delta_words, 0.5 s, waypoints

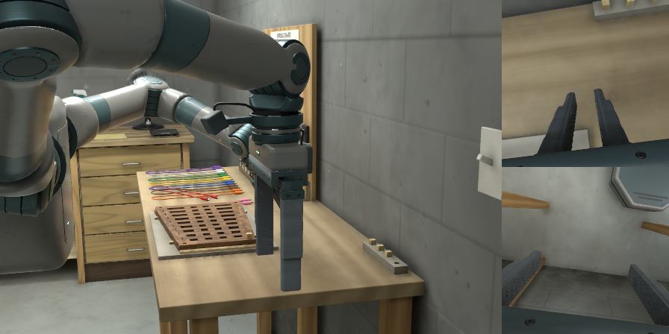R 31 287 794, 0 100 0, -21 0 98, 128. L 108 467 1616, 48 87 11, 21 0 -98, 27. Base. Camera 550, 0 19 98, 100 1 0

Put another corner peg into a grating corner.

R left 1 near 1 tipaway 0 L right 202 down 12 near 21 tipaway 0 B500500500
